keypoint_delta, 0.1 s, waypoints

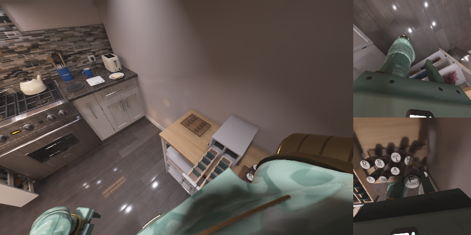R 588 555 129, 0 100 -3, 81 -2 -58, 40. L -336 642 17, 0 100 1, 6 -1 100, 71. Base. Head -31 45. Camera 1660, 0 70 71, 100 0 0

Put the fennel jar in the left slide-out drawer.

R411500549506499497490501507 L500499501498501499500501499 B500500500 E501500
